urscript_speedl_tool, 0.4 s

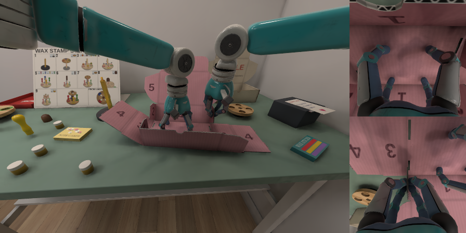R 136 195 365, 1 98 19, -64 -14 76, 1, tips 0 -7 122, 7 0 123, 0 8 122, -7 0 123. L 8 242 335, 1 100 1, -77 1 -64, 95, tips 0 54 123, 54 0 123, 0 -54 123, -54 0 123. Base. Head -3 30. Camera 1107, 0 50 87, 100 0 0

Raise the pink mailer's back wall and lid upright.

speedl(in_tool([0.033, -0.025, 0.017, -0.08, -0.08, -0.01]), a=5) # right
rq_move(255) # right
set_thumb([0.000, 0.000, 0.000]) # right
set_index([0.000, 0.000, 0.000]) # right
set_middle([0.000, -0.001, -0.004]) # right
set_ring([0.000, 0.000, 0.000]) # right
speedl(in_tool([0.000, 0.001, -0.001, -0.01, 0.00, 0.00]), a=5) # left
rq_move(64) # left
set_thumb([0.000, 0.000, 0.000]) # left
set_index([0.000, 0.000, 0.000]) # left
set_middle([0.000, 0.000, 0.000]) # left
set_ring([0.000, 0.000, 0.000]) # left
set_base([0.000, 0.000, 0.000])
set_head([0.00, 0.00])
